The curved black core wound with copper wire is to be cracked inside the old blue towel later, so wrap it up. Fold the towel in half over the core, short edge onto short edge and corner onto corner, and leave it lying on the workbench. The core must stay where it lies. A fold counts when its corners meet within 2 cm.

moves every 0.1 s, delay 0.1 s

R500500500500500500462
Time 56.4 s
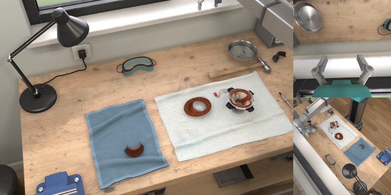C551 R570727568500600500404500471070e581678546

R495500497500501501500
R486500492499503503500
R471499483498507505500
R457499474497511507500
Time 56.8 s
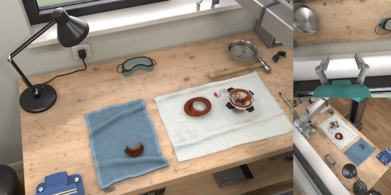C551 R564727564496600498403496476053e577678543

R447498467496514509500
R444497464495515510500
R443496462494515510500
R444496460494515510500
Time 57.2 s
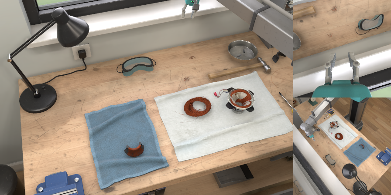C551 R540726549482598494402482498032e563678532

R445495459493515510500
R446494459492515511500
R446493458491515511500
R447492457491515510500
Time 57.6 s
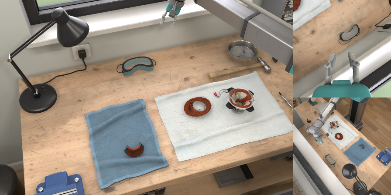C551 R519724533468594490407470520032e552678521

R449491455490515509500
R450490454489515509500
R451489454489514510500
R452488453488514510500
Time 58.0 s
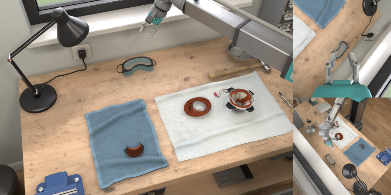C551 R494720511451586485420463547032e536678502

R453487451487514509500
R454486450487513509500
R456485449486513509500
R458484448485513509500
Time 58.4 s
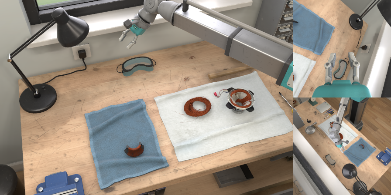C551 R474715490437575480437465569032e525678485

R459484447484512509500
R461483447484512509500
R463482446483511509500
R465481445482511509500
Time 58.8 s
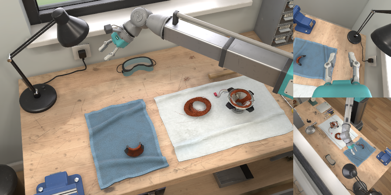C551 R457708467424561476455477586032e515678466

R468480445482510509500
R471480446482509509500
R478483456485507507500
R486489470490504505500
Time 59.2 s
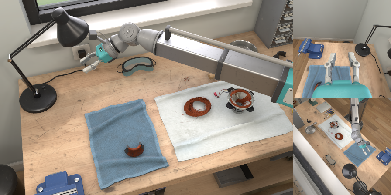C551 R446701446415547474467494594032e510678451

R493493484494502503500
hold
hold
R500500500
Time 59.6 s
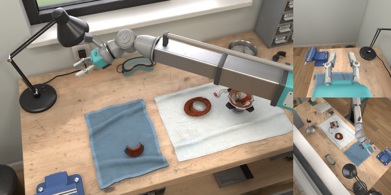C551 R443699440413542473471500596032e508678444

hold
R500500500
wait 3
R500501500
R500504500
R500508500e500508500
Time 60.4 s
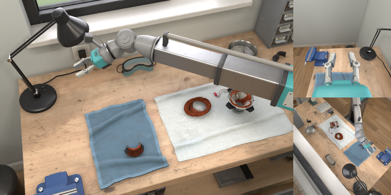C551 R443699440413542473470500595032e508678444

R500512500e500512500
R500516500e500516500
R500519500e500519500
R500522500e500521500
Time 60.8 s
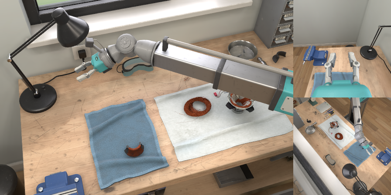C551 R443706440413542473470500595032e508686444

R500526500e499522500
R500529500e498522499
R500528500e499522499
R500525500e500522500
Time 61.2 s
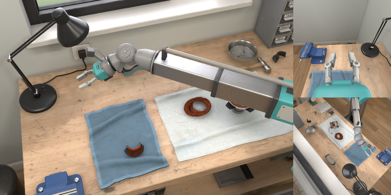C551 R443717440414543473470500596032e507696444

R500525500e500522500
R500525500e500522500
R500526500e500522499
R501526500e500522499
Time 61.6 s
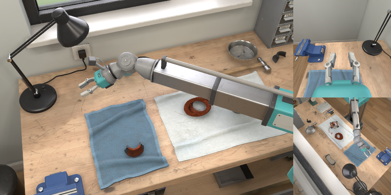C551 R443726440414543473470500595032e507703444

R501526500e500522500
R500526500e500522500
R500524500e500522500
R500524500e500522500
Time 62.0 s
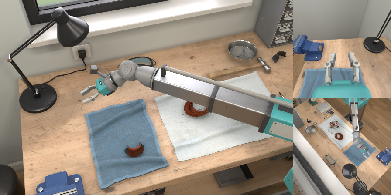C551 R443736440414544473470500595032e508713444

R500525500e500522500
R500526500e499522500
R500526500e500522500
R500525500e500522500
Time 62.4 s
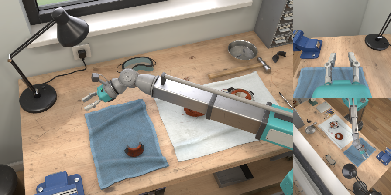C551 R443746440414543473470500596032e508723444

R500525500e500522500
R500526500e500522499
R500525500e500522500
R500525500e500522500
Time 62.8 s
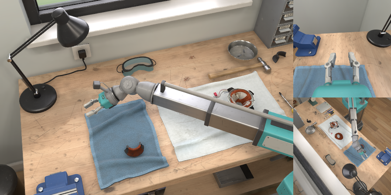C551 R443756440414544473470500596032e507733444

R500525500e500522500
R500526500e500522499
R500526500e500522499
R500525500e500522500
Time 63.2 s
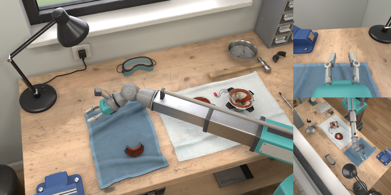C551 R443767440414544473470500596032e507746444

R500525500e500522500
R500523500e501522500
R501521500e501522500
R501517500e502519500
